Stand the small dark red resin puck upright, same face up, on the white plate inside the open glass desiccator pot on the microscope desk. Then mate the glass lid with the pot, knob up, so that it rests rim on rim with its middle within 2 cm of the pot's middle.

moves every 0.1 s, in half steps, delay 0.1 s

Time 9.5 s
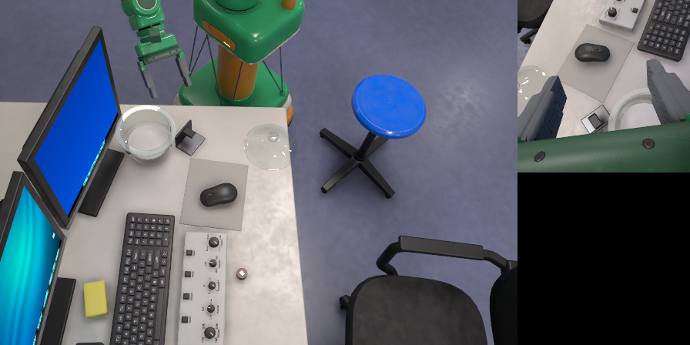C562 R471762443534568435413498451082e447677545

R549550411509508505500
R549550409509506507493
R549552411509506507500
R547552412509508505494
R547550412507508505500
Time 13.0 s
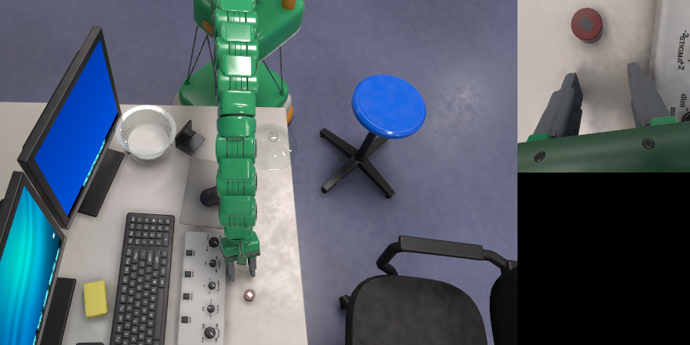C562 R522837350512587452403500474047e510745441

hold
R500498502
R500488502
R500478500
R503466493
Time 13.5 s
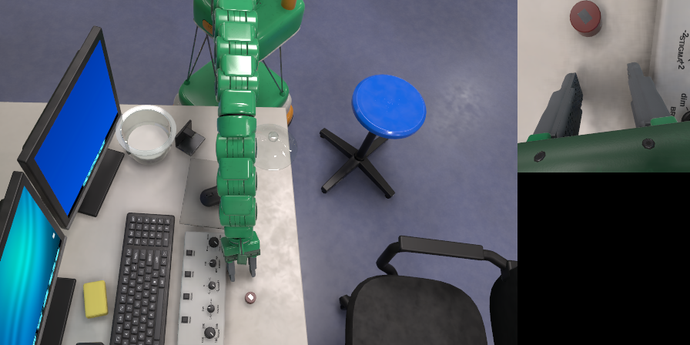C562 R522836350512587452403500474047e510745441

R508460485498500498500
R519470465
R526486445498500498500
R526506445e522566474
R521518450496500499500e527574478
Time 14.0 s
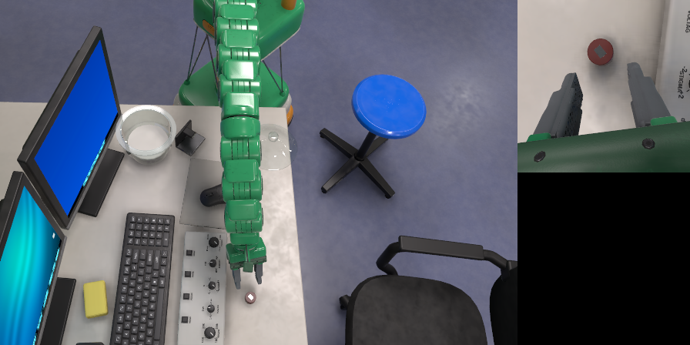C562 R526830342513587452403500474047e512747439

R516528461e528578484
R509530470e521578491
R507530479496502501500
R504522485
R503512491
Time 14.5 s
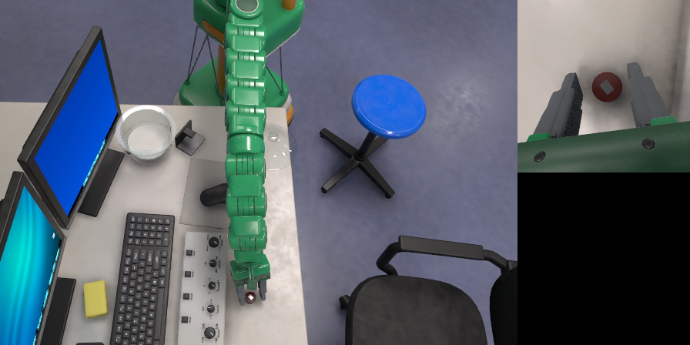C562 R529837334513586451403500475047e517768434

hold
R500504500
hold
hold
R500500500500500500460
